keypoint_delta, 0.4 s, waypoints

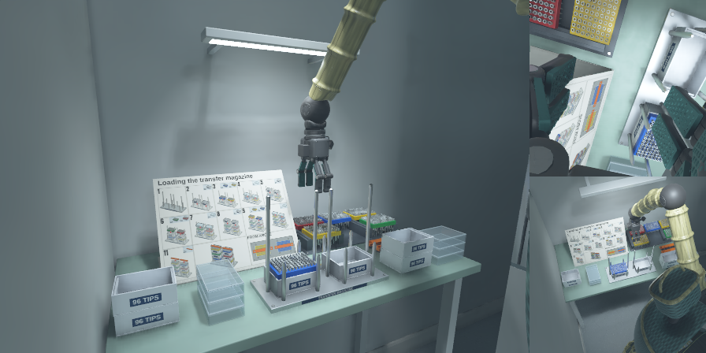R 152 193 874, 1 100 0, 40 0 -91, 85. Base. Camera 423, 0 18 98, 100 0 0

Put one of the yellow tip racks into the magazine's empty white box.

R539624581499499501499501501 B500500500
